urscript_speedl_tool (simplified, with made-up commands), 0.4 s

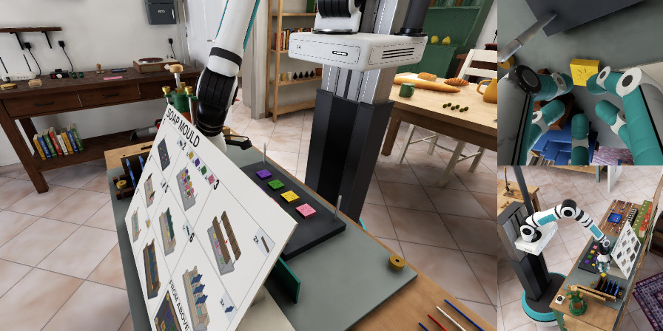R -133 362 572, -28 93 25, -74 -3 -68, 33, tips 0 -25 147, 23 -7 147, 14 19 146, -14 19 146, -23 -8 146. Base. Camera 441, 0 52 86, 100 0 0

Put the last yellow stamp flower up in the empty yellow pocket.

speedl(in_tool([-0.013, 0.007, 0.013, 0.08, 0.60, 0.44]), a=5)
rq_move(176)
set_thumb([0.000, -0.008, 0.000])
set_index([0.005, -0.002, 0.001])
set_middle([0.005, 0.007, 0.000])
set_ring([-0.005, 0.007, 0.000])
set_little([-0.007, -0.003, 0.000])
set_base([0.000, 0.000, 0.000])
